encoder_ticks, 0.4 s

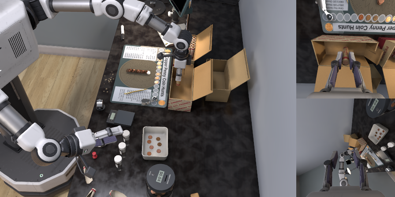R joints 130 6 74 82 -58 -14, 752 -119 368, 44 83 -34, -38 -18 -91, 46. L joints 107 17 43 -5 -63 10, 713 428 127, 0 0 -100, -40 92 0, 19. Torso joints 621. Camera 1117 -525 1204, -33 54 -77, 85 52 1
3524,2117,2892,2979,1388,1887,46,3268,2237,2538,1986,1329,2164,19,621

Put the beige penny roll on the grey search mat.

3523,2117,2889,2978,1388,1888,46,3334,2267,2598,1953,1322,2158,2,621
